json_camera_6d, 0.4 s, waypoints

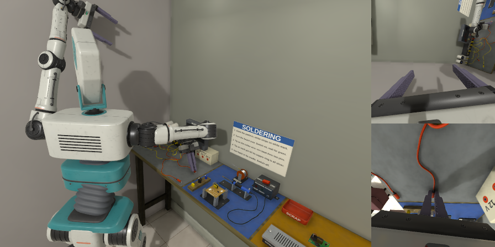R 52 296 1229, 21 97 -9, 86 -15 49, 10. L -416 -518 1080, 65 24 72, -15 97 -19, 128. Base. Camera 1516, 4 -94 -34
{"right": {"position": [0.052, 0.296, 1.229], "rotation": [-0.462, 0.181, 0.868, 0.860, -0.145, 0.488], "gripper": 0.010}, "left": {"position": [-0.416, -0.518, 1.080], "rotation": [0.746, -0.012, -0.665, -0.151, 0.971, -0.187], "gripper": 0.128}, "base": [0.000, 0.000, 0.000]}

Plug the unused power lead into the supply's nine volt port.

{"right": {"position": [0.050, 0.258, 1.241], "rotation": [-0.672, 0.229, 0.704, 0.652, -0.267, 0.709], "gripper": 0.000}, "left": {"position": [-0.416, -0.518, 1.080], "rotation": [0.746, -0.012, -0.665, -0.151, 0.971, -0.187], "gripper": 0.128}, "base": [0.000, 0.000, 0.000]}
